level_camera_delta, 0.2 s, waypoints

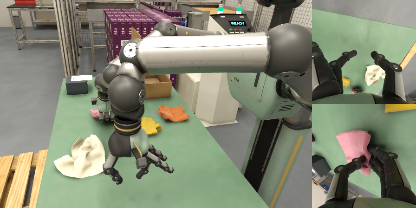R -205 553 892, -12 89 45, 23 46 -86, 0, tips 0 -3 141, 23 13 146, 0 11 150, -23 13 147. L -49 438 417, 1 100 0, -94 1 -34, 34, tips 0 27 145, 23 -103 129, 0 -25 146, -23 -103 129. Base. Camera 587, 2 48 88, 100 -4 0

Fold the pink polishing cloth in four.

R500502498500500500501t500516490i500501500m500475488r500500500 L500500500500500500501t500500500i500500500m500500500r500500500 B500500500
